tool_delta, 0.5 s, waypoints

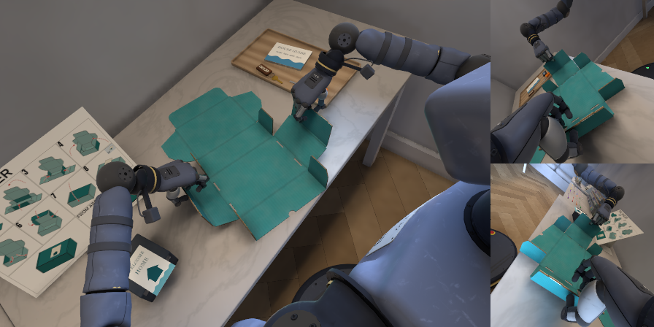R 91 698 582, -4 100 -3, -82 -5 -57, 15, tips 17 24 105, 18 65 109, 6 43 67, -10 41 59, -22 40 53. L -223 698 358, 4 100 3, -81 5 -58, 14, tips 17 -25 105, 17 -64 109, 7 -44 66, -10 -41 59, -22 -40 53. Base. Camera 811, -11 84 53, 99 13 0

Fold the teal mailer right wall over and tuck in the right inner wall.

R500535451493501499497t500504502i500501499m500500507r500499506l500499506 L502468451506500500499t501498501i500498499m500500507r500501506l500500504 B500500500
